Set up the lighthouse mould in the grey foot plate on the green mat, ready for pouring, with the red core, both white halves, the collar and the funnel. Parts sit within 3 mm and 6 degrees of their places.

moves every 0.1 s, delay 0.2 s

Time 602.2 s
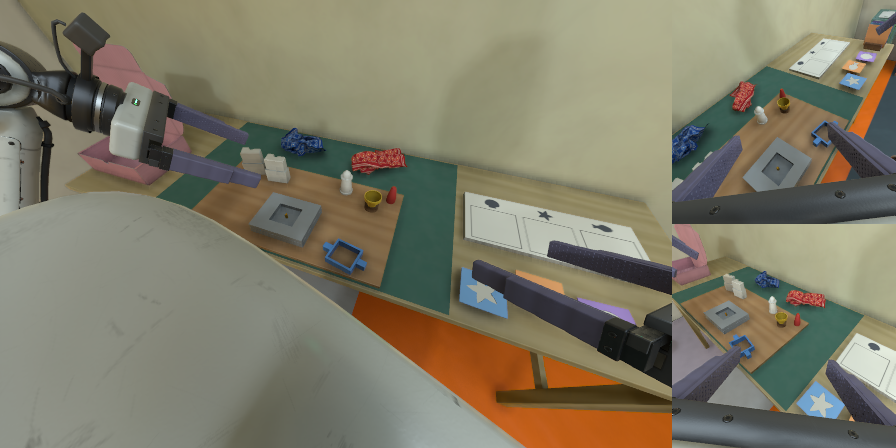C551 R562567289469558575595512529128e613576189 L463563339574560530537499407128e387579276

hold
B500500498
B500500491
B500500483
B500500474
L501500500 B500500466
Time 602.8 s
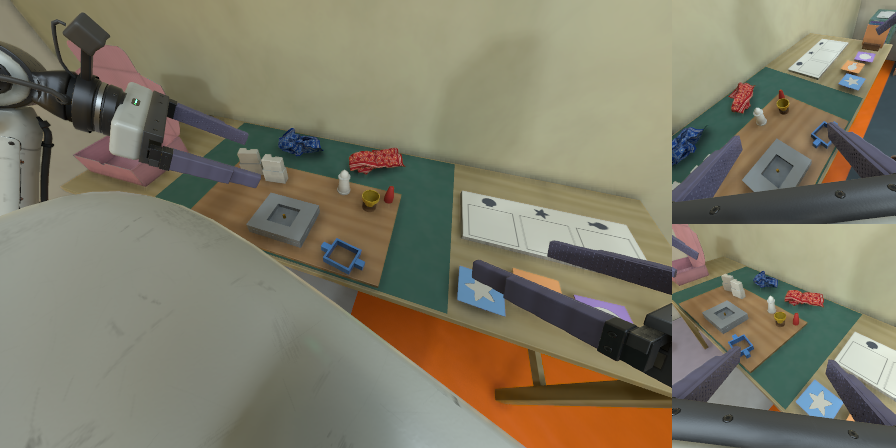C551 R562567289469558575595512529128e613576189 L463563339574560530537499407128e387579276

B500500458
R501500499 B500500451
B500500444
B500500438
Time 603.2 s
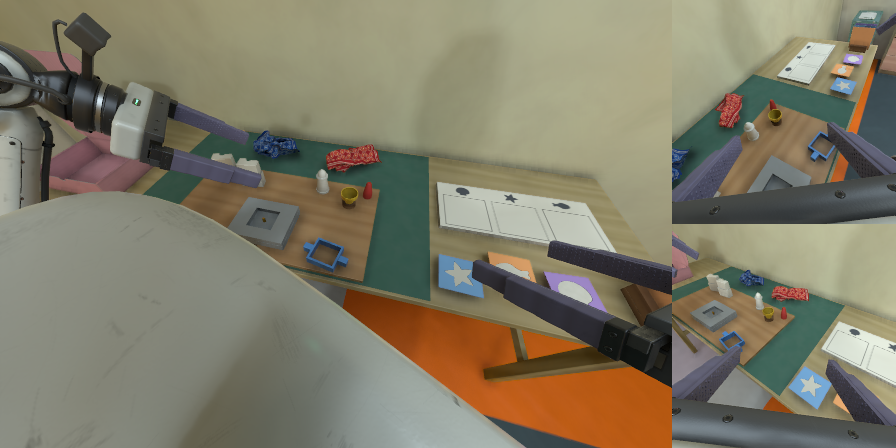C551 R563567289469558575595512529128e613575189 L463563339574560530537499407128e387579276

L501500500 B500500433
B500500429
B500500426
B500500423
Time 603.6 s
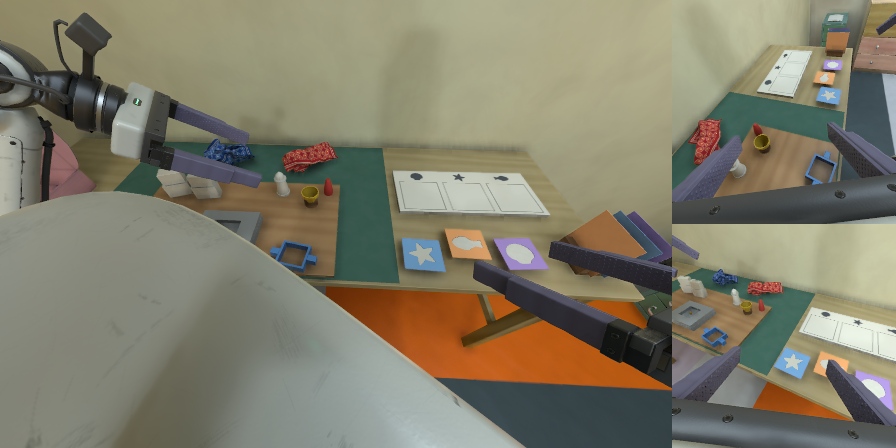C551 R563567289469558575595512529128e613575189 L464563339574560529537499407128e387579277

B500500420
B500500419
B500500420
B500500421
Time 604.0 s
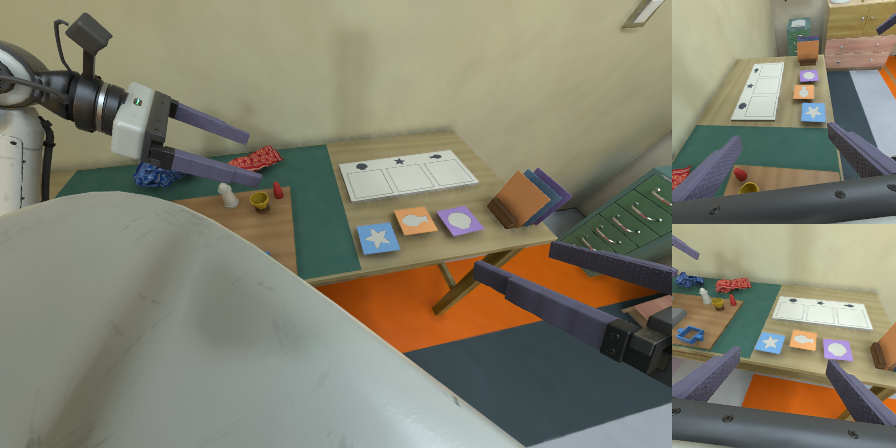C551 R563567289469558575595512529128e613575189 L464563339574560529537499407128e387578277

B500500423
B500500425
B500500429
B500500434
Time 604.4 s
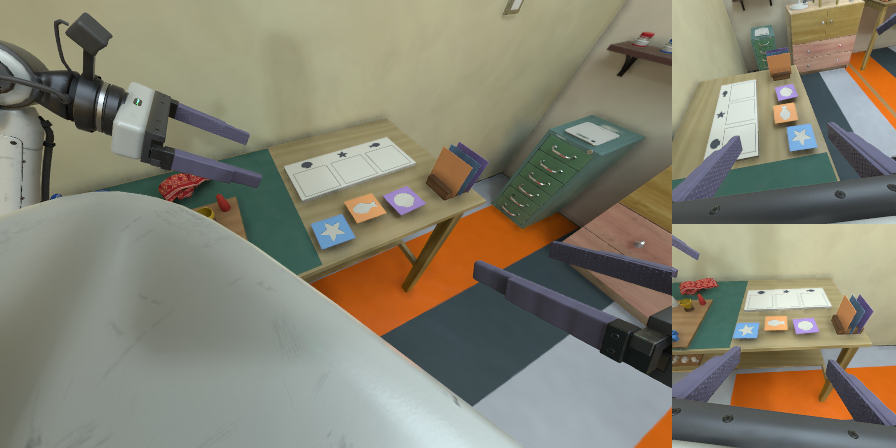C551 R563567289469558575595512529128e613575189 L464563339574560529537499407128e387578277

B500500439
B500500445
B500500451
L499500500 B500500459
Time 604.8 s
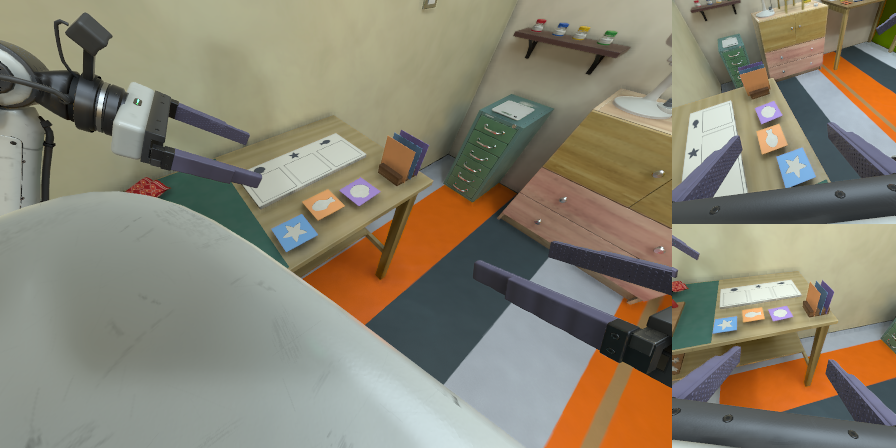C551 R563567289469558575595512529128e613575189 L464563339574560529537499407128e387578277

B500500467
B500500475
R499500501 B500500483
L499500500 B500500491
